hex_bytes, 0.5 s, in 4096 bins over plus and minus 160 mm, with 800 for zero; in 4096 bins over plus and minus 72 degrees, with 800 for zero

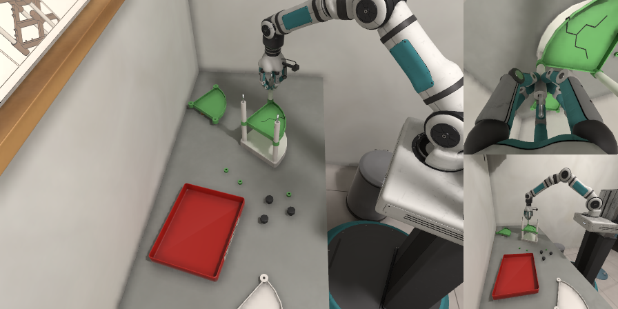R 112 887 1098, 0 100 0, -100 0 -2, 14, tips 0 -16 146, 14 -5 145, 9 12 146, -9 12 146, -14 -5 145. Base. Camera 1110, -4 77 64, 100 5 0

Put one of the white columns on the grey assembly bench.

8018003B8800800800FFF80080080080A80D7FE800800800800800800800800800800800800
